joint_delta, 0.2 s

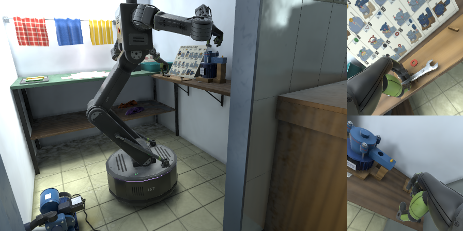R joints 66 50 -54 122 54 -90 52, 473 -183 1007, 0 0 -100, 99 14 0, 23, tips 17 21 106, 17 73 107, 6 44 74, -10 40 66, -21 39 60. L joints -29 46 25 115 46 -59 9, 351 455 795, 0 0 -100, -100 -10 0, 8, tips 15 -36 124, 23 -59 125, 6 -58 125, -10 -43 56, -22 -42 51. Torso joints 413. Base. Camera -236 -1365 1027, 32 89 -32, 94 -35 -3

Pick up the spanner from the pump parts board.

R500500500500500500500501t500500500i500501500m500500500r500500500l500500500 L498507511512507486507492t502483494i499508497m500508496r500500500l500500500 B500500500
